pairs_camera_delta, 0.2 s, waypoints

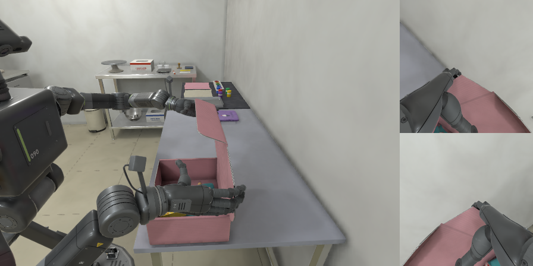R 27 97 513, 43 -35 84, 89 33 -32, 96, tips 15 -36 106, 21 130 107, 4 131 109, -13 131 104, -31 125 84. L 10 -84 868, 49 47 -73, -85 9 -51, 96, tips 15 36 106, 21 -129 107, 4 -130 108, -13 -131 104, -30 -124 85. Base. Camera 635, 0 -89 -46

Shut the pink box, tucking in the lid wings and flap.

R: position x=-31 y=-2 z=+6 rotation rx=+0.0 ry=-0.1 rz=+0.0 grip=-1 thumb thumb_x=+0 thumb_y=+0 thumb_z=+0 index index_x=+0 index_y=+0 index_z=+0 middle middle_x=+0 middle_y=+0 middle_z=+0 ring ring_x=+0 ring_y=+0 ring_z=+0 little little_x=+0 little_y=+0 little_z=+1 | L: position x=-31 y=+6 z=-9 rotation rx=+0.1 ry=+0.0 rz=+0.0 thumb thumb_x=+0 thumb_y=+0 thumb_z=+0 index index_x=+0 index_y=+0 index_z=+1 middle middle_x=+0 middle_y=+0 middle_z=+0 ring ring_x=+0 ring_y=+0 ring_z=+1 little little_x=+0 little_y=-1 little_z=-1 | base forward=+0 left=+0 turn_left=+0.0
